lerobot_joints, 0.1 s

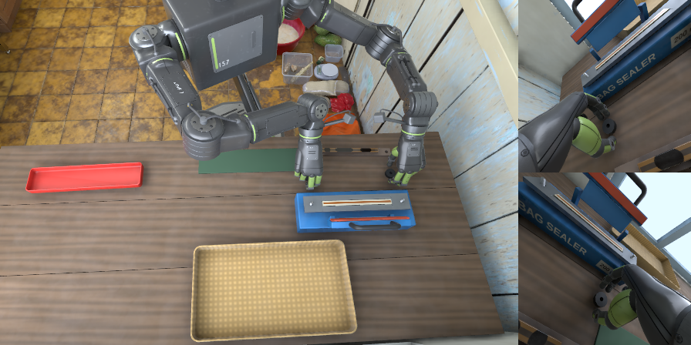R joints 95 2 -101 93 -119 96 -62, 481 43 22, 1 0 -100, 89 -45 0, 41, tips 15 19 124, 24 74 126, 6 75 125, -10 40 66, -22 39 60. L joints 60 48 -49 86 67 -67 2, 591 271 21, 1 0 -100, -90 44 -1, 38, tips 15 -20 124, 24 -73 125, 6 -74 125, -10 -40 66, -22 -39 59. Torso joints 235. Base. Camera 723 -276 869, -35 20 -92, 48 88 1
{"right_j1.pos": 94.7, "right_j2.pos": 2.3, "right_j3.pos": -101.4, "right_j4.pos": 93.1, "right_j5.pos": -119.1, "right_j6.pos": 95.9, "right_j7.pos": -61.8, "right_grip.pos": 43, "right_thumb_x.pos": 15.4, "right_thumb_y.pos": 18.7, "right_thumb_z.pos": 124.5, "right_index_x.pos": 23.7, "right_index_y.pos": 74.3, "right_index_z.pos": 125.8, "right_middle_x.pos": 6.3, "right_middle_y.pos": 74.7, "right_middle_z.pos": 125.4, "right_ring_x.pos": -9.7, "right_ring_y.pos": 40.0, "right_ring_z.pos": 65.9, "right_little_x.pos": -21.5, "right_little_y.pos": 38.7, "right_little_z.pos": 59.6, "left_j1.pos": 59.7, "left_j2.pos": 48.2, "left_j3.pos": -49.5, "left_j4.pos": 85.9, "left_j5.pos": 67.1, "left_j6.pos": -67.0, "left_j7.pos": 1.7, "left_grip.pos": 40, "left_thumb_x.pos": 15.1, "left_thumb_y.pos": -19.7, "left_thumb_z.pos": 123.9, "left_index_x.pos": 23.7, "left_index_y.pos": -72.7, "left_index_z.pos": 125.1, "left_middle_x.pos": 6.1, "left_middle_y.pos": -73.6, "left_middle_z.pos": 124.9, "left_ring_x.pos": -10.0, "left_ring_y.pos": -39.9, "left_ring_z.pos": 65.8, "left_little_x.pos": -21.7, "left_little_y.pos": -39.5, "left_little_z.pos": 59.3, "t1.pos": 234.9, "forward.pos": 0.0, "left.pos": 0.0, "turn_left.pos": 0.0}

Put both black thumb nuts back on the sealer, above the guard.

{"right_j1.pos": 93.8, "right_j2.pos": 2.1, "right_j3.pos": -102.3, "right_j4.pos": 92.7, "right_j5.pos": -119.9, "right_j6.pos": 95.2, "right_j7.pos": -61.3, "right_grip.pos": 33, "right_thumb_x.pos": 15.4, "right_thumb_y.pos": 25.7, "right_thumb_z.pos": 122.9, "right_index_x.pos": 23.2, "right_index_y.pos": 69.5, "right_index_z.pos": 124.7, "right_middle_x.pos": 6.3, "right_middle_y.pos": 70.5, "right_middle_z.pos": 124.3, "right_ring_x.pos": -10.3, "right_ring_y.pos": 40.0, "right_ring_z.pos": 64.9, "right_little_x.pos": -20.5, "right_little_y.pos": 39.2, "right_little_z.pos": 58.5, "left_j1.pos": 58.6, "left_j2.pos": 48.1, "left_j3.pos": -49.6, "left_j4.pos": 85.6, "left_j5.pos": 66.6, "left_j6.pos": -65.8, "left_j7.pos": 1.5, "left_grip.pos": 33, "left_thumb_x.pos": 15.1, "left_thumb_y.pos": -25.6, "left_thumb_z.pos": 123.4, "left_index_x.pos": 23.6, "left_index_y.pos": -69.5, "left_index_z.pos": 124.7, "left_middle_x.pos": 6.1, "left_middle_y.pos": -70.3, "left_middle_z.pos": 124.4, "left_ring_x.pos": -10.0, "left_ring_y.pos": -40.9, "left_ring_z.pos": 64.8, "left_little_x.pos": -20.7, "left_little_y.pos": -39.5, "left_little_z.pos": 58.8, "t1.pos": 234.8, "forward.pos": -0.1, "left.pos": 0.1, "turn_left.pos": 0.0}
